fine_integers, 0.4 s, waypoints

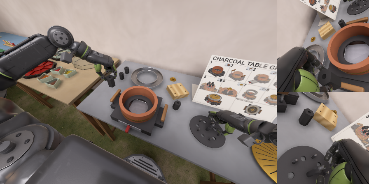R 407 -244 62, 4 4 -100, 83 55 6, 20, tips 17 22 106, 17 71 108, 7 44 74, -10 40 66, -21 39 60. L 376 306 217, 4 -4 -100, -62 78 -6, 17, tips 15 -25 124, 15 -69 125, 7 -44 65, -10 -42 58, -21 -41 53. Base. Head 23 48. Camera 93 31 515, 62 26 -74, 39 -92 0
40696,-24392,6186,14794,27480,898,2011,1653,2247,10610,1699,7116,10775,651,4399,7434,-967,4012,6563,-2094,3919,5960,37570,30557,21729,-10256,29406,-861,1670,1506,-2476,12403,1474,-6876,12540,651,-4415,6523,-1007,-4212,5808,-2141,-4131,5267,0,0,0,3971,8388

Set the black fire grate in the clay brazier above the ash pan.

40696,-24392,4586,14687,27524,910,1057,1714,2800,10615,1771,6208,10777,652,4411,7369,-978,3965,6562,-2149,3942,5891,37603,30600,21691,-10260,29413,-870,213,1605,-3404,12214,1672,-5910,12335,647,-4514,6279,-1014,-4273,5645,-2148,-4218,5094,8,30,0,3953,8388
